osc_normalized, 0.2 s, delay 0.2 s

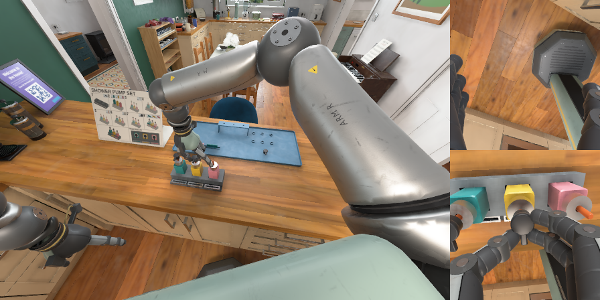R 536 28 1100, -4 -7 -100, -34 -94 8, 7, tips 0 -15 144, 23 15 146, 0 10 146, -23 78 145. L 299 362 1038, 0 0 -100, 0 -100 0, 126, tips 0 76 145, 23 -74 147, 0 -74 147, -23 -74 147. Base. Camera 132 -14 1589, 65 -15 -75, -22 -98 0

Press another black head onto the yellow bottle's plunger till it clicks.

[0.000, 0.000, 0.000, 0.000, 0.000, 0.000, 0.75, 0.000, -0.039, 0.002, 0.000, 0.036, 0.003, 0.000, 0.046, 0.003, 0.000, 0.025, -0.013, 0.000, 0.000, 0.000, 0.000, 0.000, 0.000, -1.00, 0.000, 0.000, 0.000, 0.000, 0.000, 0.000, 0.000, 0.000, 0.000, 0.000, 0.000, 0.000, 0.000, 0.000, 0.000]
